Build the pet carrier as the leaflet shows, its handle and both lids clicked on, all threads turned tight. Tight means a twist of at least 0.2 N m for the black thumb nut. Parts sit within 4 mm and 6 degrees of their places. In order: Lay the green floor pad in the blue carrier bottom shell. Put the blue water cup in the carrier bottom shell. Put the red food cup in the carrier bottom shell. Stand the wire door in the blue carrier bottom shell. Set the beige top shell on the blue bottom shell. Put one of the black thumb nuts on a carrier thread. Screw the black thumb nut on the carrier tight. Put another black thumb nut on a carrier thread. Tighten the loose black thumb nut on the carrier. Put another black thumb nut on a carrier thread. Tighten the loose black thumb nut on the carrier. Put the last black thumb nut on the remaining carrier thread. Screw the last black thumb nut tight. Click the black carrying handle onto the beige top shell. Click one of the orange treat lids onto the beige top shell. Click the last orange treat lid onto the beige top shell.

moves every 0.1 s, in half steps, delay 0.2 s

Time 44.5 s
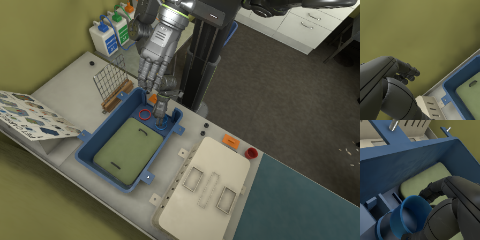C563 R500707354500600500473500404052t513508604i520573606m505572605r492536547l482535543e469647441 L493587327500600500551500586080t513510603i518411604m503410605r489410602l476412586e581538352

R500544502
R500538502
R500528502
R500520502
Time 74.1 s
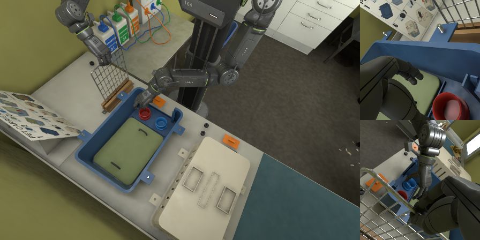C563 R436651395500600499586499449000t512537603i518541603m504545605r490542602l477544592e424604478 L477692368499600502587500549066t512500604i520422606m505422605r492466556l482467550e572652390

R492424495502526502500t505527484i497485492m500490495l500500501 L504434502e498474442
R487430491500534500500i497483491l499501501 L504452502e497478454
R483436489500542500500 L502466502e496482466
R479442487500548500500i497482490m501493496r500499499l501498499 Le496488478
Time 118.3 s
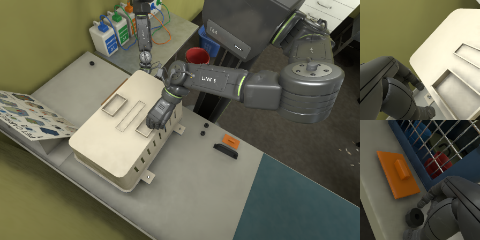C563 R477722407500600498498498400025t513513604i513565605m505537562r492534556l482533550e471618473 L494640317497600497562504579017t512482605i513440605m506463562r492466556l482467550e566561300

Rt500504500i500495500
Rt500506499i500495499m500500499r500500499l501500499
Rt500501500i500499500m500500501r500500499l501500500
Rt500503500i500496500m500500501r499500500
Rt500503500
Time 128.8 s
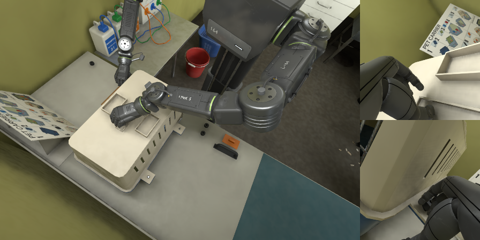C563 R453690386504596472483473405041t513501604i515572606m505537562r492534556l482533550e466608475 L462652322470595491591531528015t513480604i513440605m506463562r492466556l482467550e557584303

R457500521i497505499 Lt500519501
R475500540i497501500
R495500548i497498500 Lt499519501
R523500543
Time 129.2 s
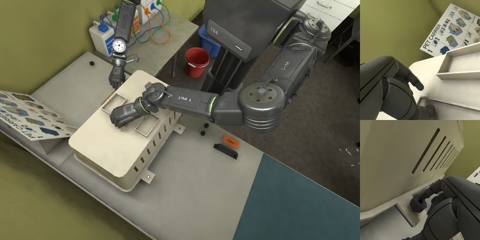C563 R446690385504596472483473405047t513501604i514583605m505537562r492534556l482533550e467609475 L462652322470595492591531528016t514480604i513440605m506463562r492466556l482467550e557584303

R544500527i500494501
R550500497i501496501 Lt500519501
R544502469i503496501
R523502450
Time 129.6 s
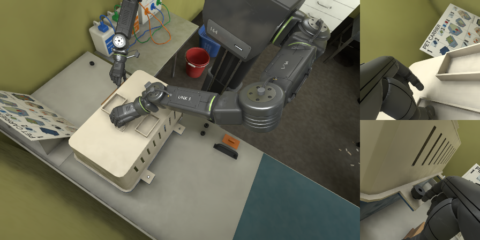C563 R449690392504596472483473405045t513501604i510579605m505537562r492534556l482533550e470608480 L461652322470595492591531528016t512481604i513440605m506463562r492466556l482467550e557584303

R496498448i502501500
R473498460i501506499
R458498475i500508499
R454500499i499509499 Lt500520501
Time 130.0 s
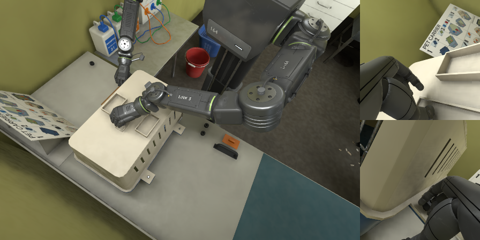C563 R453691385504596472483473405041t513501604i515572606m505537562r492534556l482533550e466608475 L462652322470595491591531528016t513480604i513440605m506463562r492466556l482467550e557584303

R455500521
R473500540i498501500 Lt499521501
R495500548i497498500
R523500543 Lt499520501
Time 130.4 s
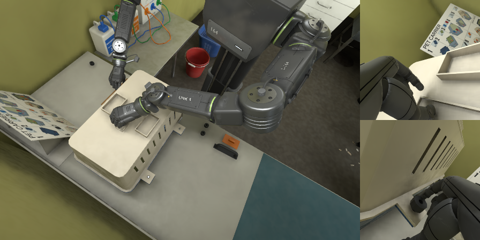C563 R446691385504596472483473405047t513501604i514583605m505537562r492534556l482533550e467609475 L462652322470595492591531528016t514480604i513440605m506463562r492466556l482467550e557584303

R546500527i499494501e522496531
R550500497i500496501e507498510
R546500469i502496501e489498487 Lt500520500
R523500450i503499500e476502466
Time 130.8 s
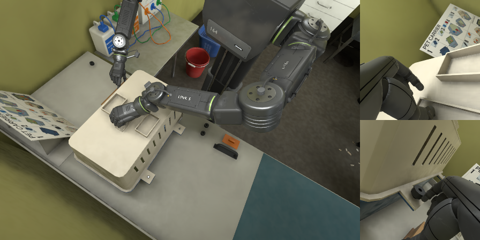C563 R449691392504596472483473405045t513501604i510579605m505537562r492534556l482533550e470608480 L461652322470595492591531528017t512481604i513440605m506463562r492466556l482467550e557583303

R496498448i502501500
R473500458i501506500
R456500475i500508499
R448500498i498509499
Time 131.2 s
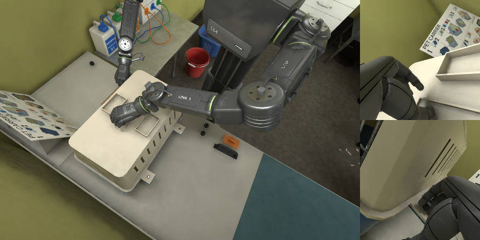C563 R453691386504596472483473405041t513501604i514571606m505537562r492534556l482533550e467609475 L462652322470595491591531528016t513480604i513440605m506463562r492466556l482467550e557584303

R449500518i498505499
R465500520i498501500
R483500513i499498500
Ri499497500
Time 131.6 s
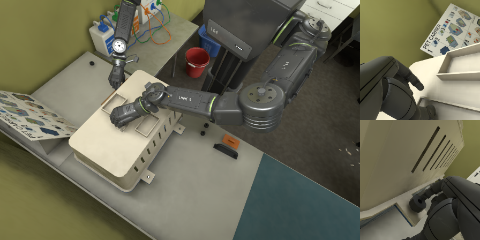C563 R446691385504596472483473405046t513501604i513581605m505537562r492534556l482533550e467610474 L462652322470595492591531528017t514481604i513440605m506463562r492466556l482467550e557584303

hold
hold
hold
R509500519
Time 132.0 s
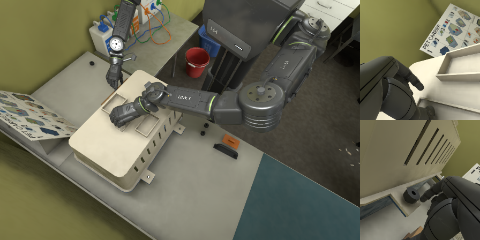C563 R444691386504596472483473405044t513501604i512578605m505537562r492534556l482533550e468610474 L462652322470595492591531528017t513481604i513440605m506463562r492466556l482467550e557584303

R519498537
R535500542
R548500527
R550500499
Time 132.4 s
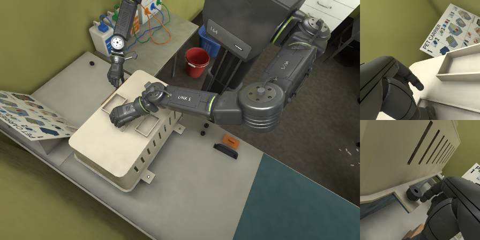C563 R447691391504596472483473405044t513501604i512578605m505537562r492534556l482533550e470609478 L461652322470595492591531528017t513481604i513440605m506463562r492466556l482467550e557584303

R542500469 Lt499520501
R521500452
R496498448
R473500460i500506500
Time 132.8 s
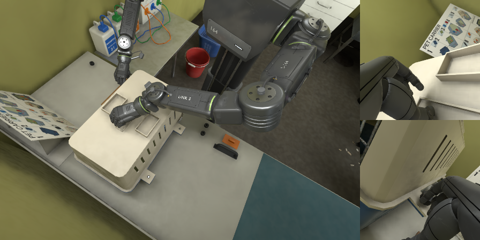C563 R454691389504596472483473405042t513501604i513573606m505537562r492534556l482533550e469608478 L462652322470595491591531528016t512481604i513440605m506463562r492466556l482467550e557584303

R458500475i499507499
R452500499i498507499
R457500521i498504499 Lt499521500
R475500540i497500500
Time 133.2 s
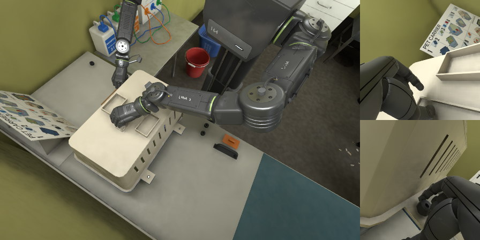C563 R449691384504596472484473405046t513501604i514581605m505537562r492534556l482533550e466610473 L462652322470595492591531528016t514480604i513440605m506463562r492466556l482467550e557584303

R495500548i498498500 Lt498521500
R523500543i499496501
R544500527i500496501 Lt499520500
R550500497i501497501
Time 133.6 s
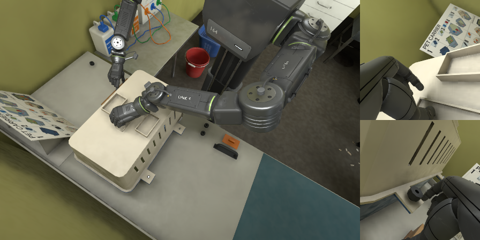C563 R447691391504596472483473405046t513501604i511581605m505537562r492534556l482533550e470609478 L461652322470595492591531528017t512481604i513440605m506463562r492466556l482467550e557584303

R544500469
R521500452i502499500 Lt500519501
R496498448
R473500458i501506499 Lt500519501
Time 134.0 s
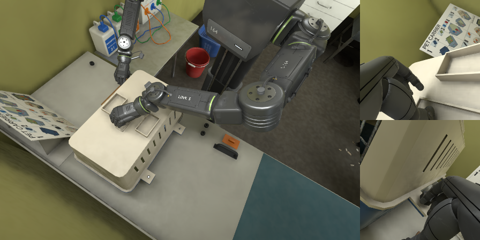C563 R454691388504596472483473405041t513501604i513572606m505537562r492534556l482533550e469608478 L462652322470595491591531528017t512481603i513440605m506463562r492466556l482467550e557584303

R458500473i500508499 Lt500519501
R452500497i498509499
R455500521i498505499
R473500542i498501499
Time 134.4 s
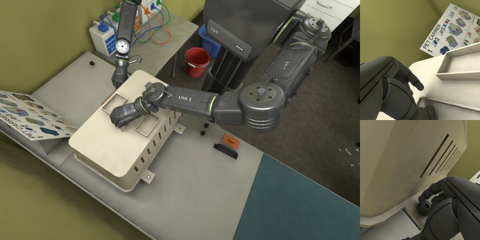C563 R448691384504596472484473405046t513501604i514582605m505537562r492534556l482533550e466610473 L462652322470595492591531528017t514481603i513440605m506463562r492466556l482467550e557584303

R496500552i499498500
R523500545i499496500 Lt499518501
R546500529i500495501
R552500496
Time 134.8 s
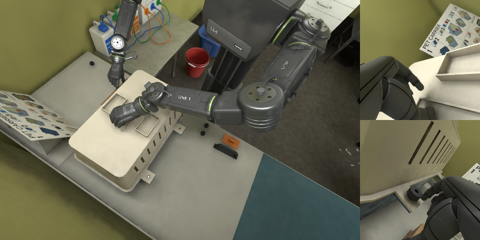C563 R447691391504596472483473405046t513501604i512581604m505537562r492534556l482533550e470609478 L461652322470595492591531528017t513481603i513440605m506463562r492466556l482467550e557584303

R546500469
R523500448 Lt500517502
R498500444
R471500456i500504500
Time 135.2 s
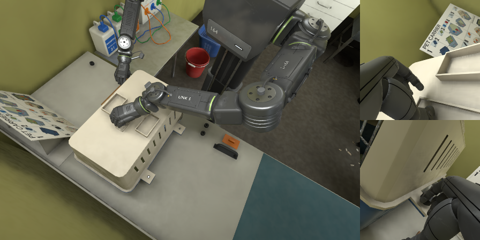C563 R454691389504596472483473405043t513501604i512575605m505537562r492534556l482533550e469609478 L462652322470595492591531528017t513481603i513440605m506463562r492466556l482467550e557584303

R454498473i500504500
R448500500
R449500522i498502499 Lt499519501
R468502524
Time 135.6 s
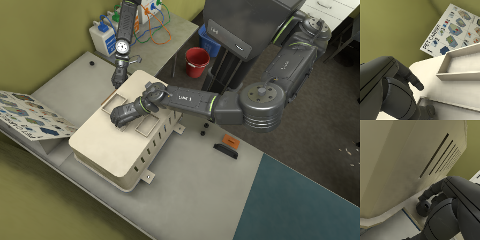C563 R448691383504596472483473405045t513501604i513580605m505537562r492534556l482533550e466610473 L462652322470595492591531528016t514480604i513440605m506463562r492466556l482467550e557584303

Ri500499500
Ri500498500 Lt499519500
hold
hold
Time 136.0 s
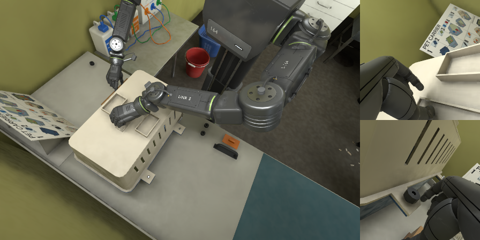C563 R444691387504596472483473405045t513501604i513579605m505537562r492534556l482533550e467611474 L462652322470595492591531528016t512480604i513440605m506463562r492466556l482467550e557584303

hold
R497496490504490494500t500504500i500496500
R495494480505478490500t499509500i500490500
R494494472509470485500t500513500i500486500
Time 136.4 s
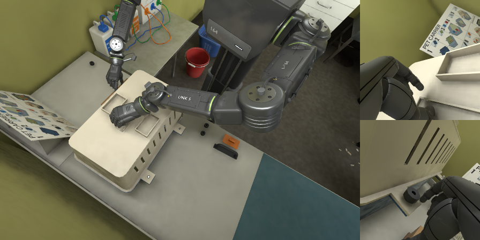C563 R444691386506596473485474405041t513502604i513576605m505537562r492534556l482533550e467610474 L462652322470595492591531528016t513481604i513440605m506463562r492466556l482467550e557584303

R496494472509466483500t500512500i500487500
R500492474511466483500t500509500i500495500 Lt500519501
R502488476511466483500t500502500i500496500
R506486478513466483500t500501500
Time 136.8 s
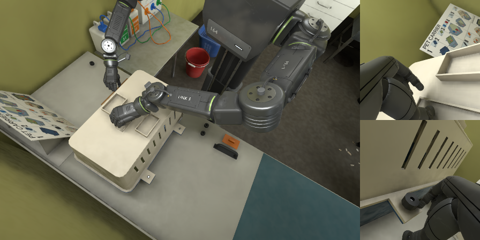C563 R444690382518596479500479402022t513515604i513563605m505537562r492534556l482533550e464612467 L462652322470595492591531528017t513481604i513440605m506463562r492466556l482467550e557584303

R510486477513466485500t500498500i500499500
R511490481513468485500t500504500i501495500m500500499r500500499
R513494483513468485500t501511498i502489498m500500497r500500497l500500498
R513500489515468485500t501516497i502485496l501500498
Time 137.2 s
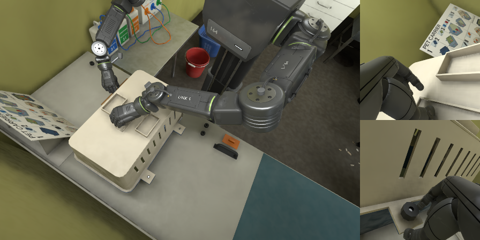C563 R446688379531595492519486403019t513516604i513560605m505537562r492534555l482533550e461614458 L462652322470595492591531528017t513481604i513440605m506463562r492466556l482467550e557584303

R514504493513470487500t500499500i500502500m500500501r500500501l500500501
R512506497511478491500i499505501r500500502 Lt499519501
Rt500492502i499507502
Rt500496501i500503501
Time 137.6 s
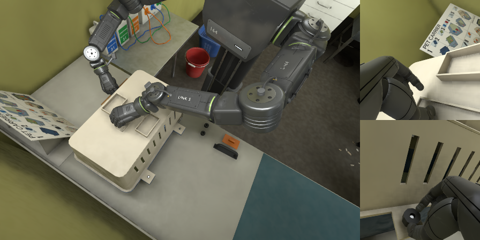C563 R448688378538592504533491406017t513519604i513560605m506537562r492534555l482533550e460616450 L462652322470595492591531528017t513481604i513440605m506463562r492466556l482467550e557583303

Rt500499500i500501500
Ri500499500
Rt500501500
Ri500499500
Rt500502500i500495499
Rt500508500i500490499
Ri500492500
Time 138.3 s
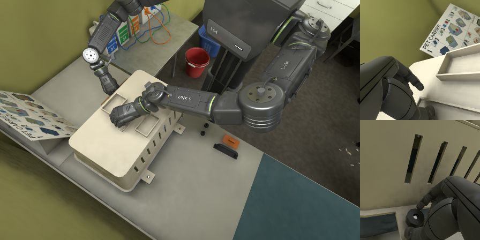C563 R448688378538592505534491406018t513518604i513561606m506537562r492534555l482533550e460617448 L462652322470595492591531528017t513481604i513440605m506463562r492466556l482467550e557584303

Rt501508498i501492498r500500499l500500499
Rt502517494i503482493m500500498r500500498l500500498
Rt503528488i505471486m500500497l501500498
Rt504529487i506471486r500500497l501500498
Rt504530487i506469485m500500497l501501498
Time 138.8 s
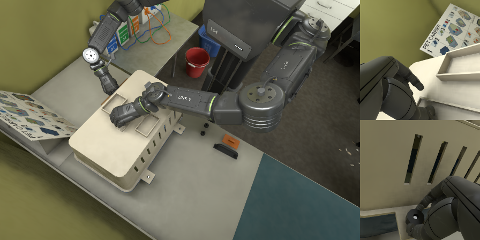C563 R448689378538592505534491406010t513524604i514556605m506537560r492534553l482533549e460617448 L462652322470595492591531528017t513481604i513440605m506463562r492466556l482467550e557584303

Rm500500497r500500498
Rr500500498l500500498
Rm500500497r500500498l500500498
hold
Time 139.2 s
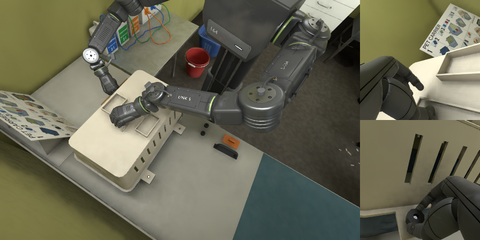C563 R448688378538592505534491406009t513524604i513555605m506537556r492534550l482534545e460617448 L462652322470595492591531528017t513481604i513440605m505463562r492466556l482467550e557584303

Rm500500498r500500498l500500498
hold
Rm500501498r500501498l500501498e508516501
Re514526503
Re520532503
R500500500500506500500 Lt499519501
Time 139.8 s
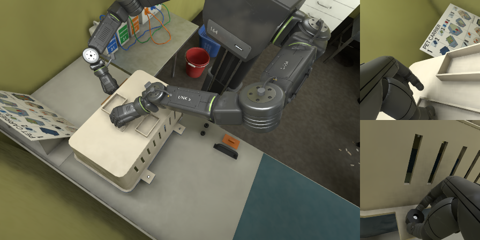C563 R448688378538592505534491406010t513524604i513555605m506538553r492534548l482534543e461618449 L462652322470595492591531528017t513481604i513440605m506463562r492466556l482467550e557584303

R500500500500516500500r499501499e517518521 Lt498519501
R500500500500528500500
R500498502500538500500
R500498502498544500500
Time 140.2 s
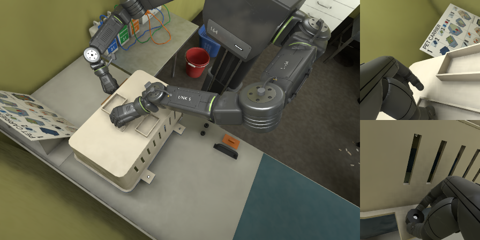C563 R448689378538592502527491404010t513524604i513555605m506538553r492535547l482535543e464622452 L462652322470595492591531528016t513481604i513440605m506463562r492466556l482467550e557584303

R500500502498548500500
R500500502500548500500 Lt499520501
R500500502500550500500
R500500502500550500500
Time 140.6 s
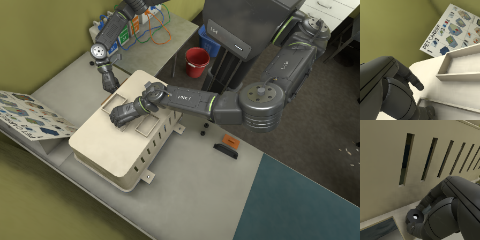C563 R448688378537592491498491400010t513524604i513555605m506538553r491535547l482535543e466620460 L462652322470595492591531528017t513481604i513440605m506463562r492466556l482467550e557584303

R500500502500550500500
R502500502500548500500
R502500500500548500500
R500500500500544500500
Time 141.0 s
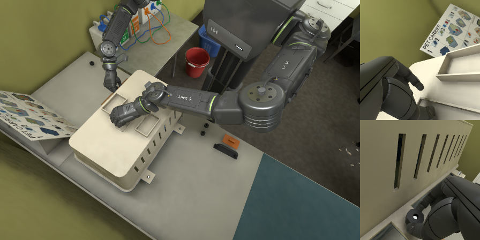C563 R448689378534592483474492404010t512524604i513555605m506538553r491535547l482535543e466617467 L462652322470595492591531528017t513481605i513440605m506463562r492466556l482467550e557584303

R500500500498534500500 Lt499520500
R500500500498524500500
R500500500498518500500
R500500500500518500500
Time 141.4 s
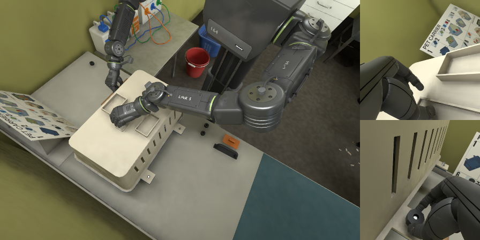C563 R448688378529592475453491412010t510524604i513555605m506538553r491535547l482535543e466613470 L462652322470595492591531528016t513481605i513440605m506463562r492466556l482467550e557584303

R500500500500518500500t508530486r500501500 Lt498520500
R500500500500516500500
R500500498500514500500
R500500498500514500500 Lt498520500
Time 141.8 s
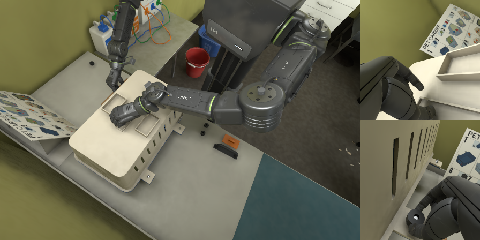C563 R448688378527592473446491416010t510524604i513555605m506538553r491536547l482535543e466612471 L462652322470595492591531528017t513481604i513440605m506463562r492466556l482467550e557584303

R500500498500514500500
R500500498500514500500
R500500500498512500500 Lt498520500
R500500500498512500500e513512507
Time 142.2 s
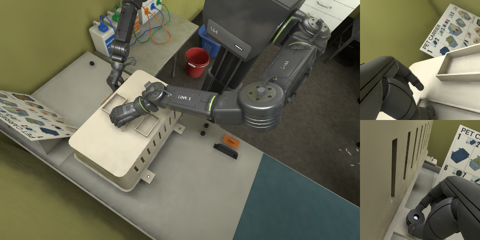C563 R448688378525592471439492421010t510524604i513555605m506538553r491536547l482535543e469615472 L461652322470595492591531528017t513481604i513440605m506463562r492466556l482467550e557584303

hold
hold
R500500498500502502500t509530486
hold
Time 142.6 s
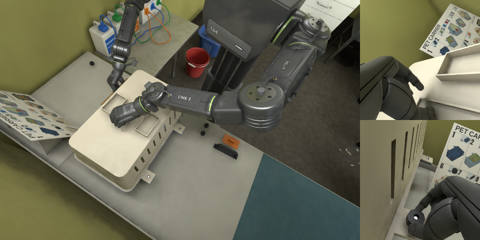C563 R448688378524592469436491424010t510524604i513555605m506538553r491536547l482535543e470616473 L462652322470595492591531528017t513481604i513440605m506463562r492466556l482467550e557584303

hold
Lt499519500
R500500498500500500500t507525490i504475489
R502500498500496500500t503510497i502490497
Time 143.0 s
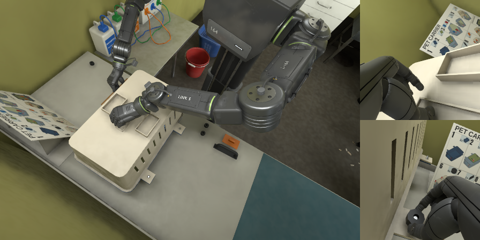C563 R448689378523592469436491424010t511524604i513555605m506538553r491536547l482535543e470617473 L462652322470595492591531528017t512481603i513440605m506463562r492466556l482467550e557584303

R502500498500490500500t499500500i499500500 Lt499518501
R504500496500480500500t499499500i498501500
R502500498500470500500t500498500i499502500 Lt500517502
R498500500502462500500t500498500i500502500 Lt500516502
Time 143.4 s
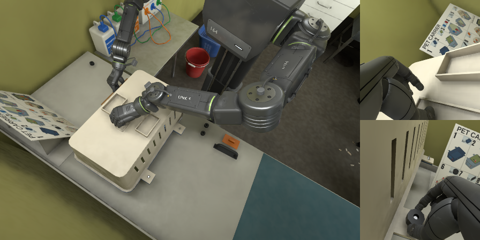C563 R448689378526592471442491419013t510522604i513557605m506538553r491536547l482535543e468614472 L462652322470595492591531528017t512482603i513440605m506463562r492466556l482467550e557584303

R494500500502454502500t500496500i500503500 Lt500515502
R496498498500436500500t500497500
R500496494498420498500t501497500m500500501r500499501l500500501
R501494492496412498500m500499504r500500503l500498502
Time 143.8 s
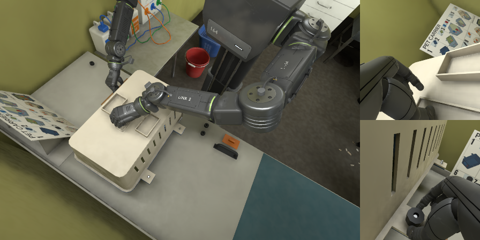C563 R448689379532593482468493406018t511519604i513560605m506538553r491536547l482535543e464611467 L462652322470595492591531528017t513481603i513440605m506463562r492466556l482467550e557584303

R501494492496408498500m500500505r500499503l500498504
R501496492498408500500t501500501m500500505l500500503
R502498494498422500500m500500505r500498503l500500502
R502498496500450500500r500498503l501500501e488508441
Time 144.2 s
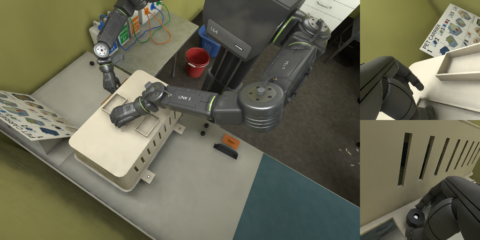C563 R448689378538592496512491401019t512517604i513561605m506537558r492535550l482533546e463619457 L462652322470595492591531528017t513481603i513440605m506463562r492466556l482467550e557584303

Rm500499503r500499503l500500501
Rl500500501 Lt499515502
R502500500r500500502l500500501
Rl500500501
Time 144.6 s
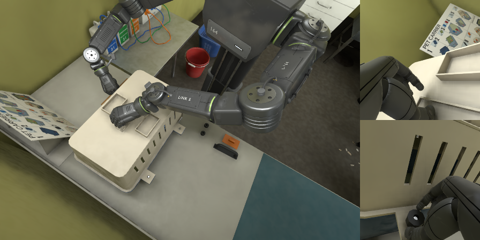C563 R448688378538592504533491406018t512518605i513561605m506536562r492533553l482533548e462620450 L462652322470595492591531528016t513481604i513440605m506463562r492466556l482467550e557584303

Rl501500501
Rr500501501l501500501
Lt500517501
R502502498l500500501
hold
Lt500518501
Lt499518501
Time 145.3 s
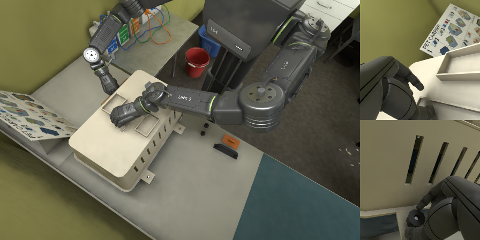C563 R448689378538592505533491406018t512518605i513561605m506536562r492534555l482533550e462620449 L462652322470595492591531528016t513480604i513440605m506463562r492466556l482467550e557584303

R500500498
hold
Rt501503500i500498500
Rt500508500i500492500 Lt499519501
Rt500506500i500493500
Rt501513497i502488497m500500499r500500499l500500499
Rt503524491i504478491m500500498r500500497l500500498 Lt499519500
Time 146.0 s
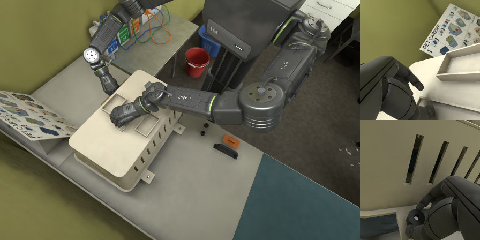C563 R448689378538592504533491406012t512522605i513556606m506536562r492534555l482533550e462620449 L462652322470595492591531528016t513480604i513440605m506463562r492466556l482467550e557584303

Rt504533485i506470485m500500497l501500498
R502500498500498500500l501500498
Rt503532485i505469484m500500497r500500498l501501498
Ri506469485r500500498l500500498
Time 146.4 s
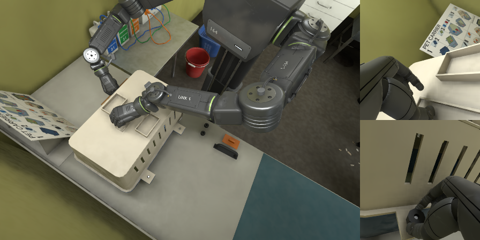C563 R448689378538592505534491406009t513524604i513555605m506536559r492534553l482533548e462620449 L461652322470595492591531528017t513481604i513440605m506463562r492466556l482467550e557584303

Rm500500497r500500498l500500498
hold
Rm500500497r500500498l500500498 Lt500518501
hold
R502498498500506500500
R502498500500516500500m500501499r500501498l500501499
